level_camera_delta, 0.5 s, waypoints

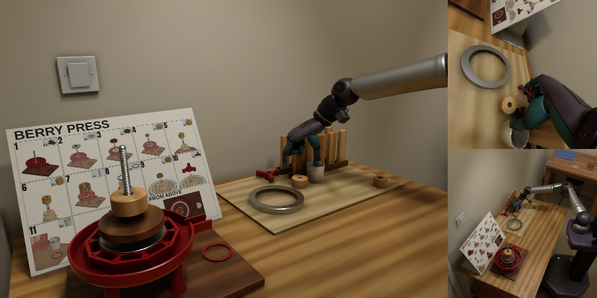R 218 318 893, 1 99 12, -99 0 11, 50, tips 15 2 125, 15 91 126, 6 43 74, -10 40 66, -21 40 59. Base. Camera 402, -1 29 96, 100 3 0

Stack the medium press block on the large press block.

R500500500500500500546t500486499i509515498m500557551r500501499l500500500 B500500500
